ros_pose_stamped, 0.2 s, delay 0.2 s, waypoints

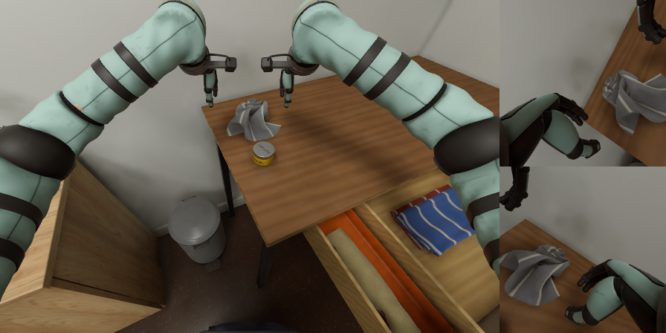R 674 -92 252, 0 0 -100, 100 1 0, 35, tips 12 16 104, 18 63 105, 3 63 105. L 674 98 253, 0 1 -100, -100 0 0, 35, tips 12 -16 104, 18 -63 105, 3 -63 105. Base. Head 0 36. Camera 214 0 530, 64 0 -77, 0 -100 0
right_pose: {position: {x: 0.6743, y: -0.0924, z: 0.2518}, orientation: {x: -0.705, y: -0.709, z: -0.002, w: 0.001}}
right_gripper: {position: 0.0349}
right_thumb: {thumb_x: 0.0124, thumb_y: 0.0155, thumb_z: 0.1042}
right_index: {index_x: 0.0179, index_y: 0.0631, index_z: 0.1053}
right_middle: {middle_x: 0.0030, middle_y: 0.0631, middle_z: 0.1054}
left_pose: {position: {x: 0.6743, y: 0.0982, z: 0.2526}, orientation: {x: -0.708, y: 0.706, z: 0.001, w: 0.003}}
left_gripper: {position: 0.0349}
left_thumb: {thumb_x: 0.0123, thumb_y: -0.0155, thumb_z: 0.1042}
left_index: {index_x: 0.0178, index_y: -0.0629, index_z: 0.1054}
left_middle: {middle_x: 0.0032, middle_y: -0.0630, middle_z: 0.1053}
base: {forward: 0.0000, left: 0.0000, turn_left: 0.000}
head: {pan: 0.001, tilt: 0.621}

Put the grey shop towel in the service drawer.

right_pose: {position: {x: 0.6798, y: -0.0904, z: 0.2430}, orientation: {x: -0.686, y: -0.727, z: -0.001, w: 0.002}}
right_thumb: {thumb_x: 0.0125, thumb_y: 0.0153, thumb_z: 0.1042}
right_index: {index_x: 0.0180, index_y: 0.0620, index_z: 0.1053}
right_middle: {middle_x: 0.0031, middle_y: 0.0622, middle_z: 0.1053}
left_pose: {position: {x: 0.6749, y: 0.0990, z: 0.2521}, orientation: {x: -0.708, y: 0.706, z: 0.002, w: 0.003}}
left_thumb: {thumb_x: 0.0124, thumb_y: -0.0153, thumb_z: 0.1042}
left_index: {index_x: 0.0177, index_y: -0.0630, index_z: 0.1054}
left_middle: {middle_x: 0.0032, middle_y: -0.0631, middle_z: 0.1052}
base: {forward: 0.0009, left: 0.0004, turn_left: -0.001}
